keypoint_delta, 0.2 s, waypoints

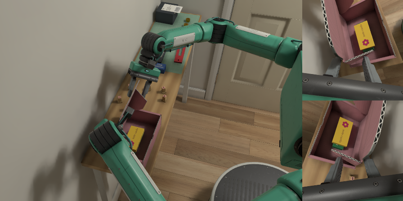R -55 807 769, -31 80 -51, -90 -42 -11, 45. L -115 800 571, 1 80 60, 68 43 -59, 45. Base. Camera 975, 0 74 68, 100 0 0

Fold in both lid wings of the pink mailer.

R513516498495498498504501499 L512517494497497504503500498 B500500500
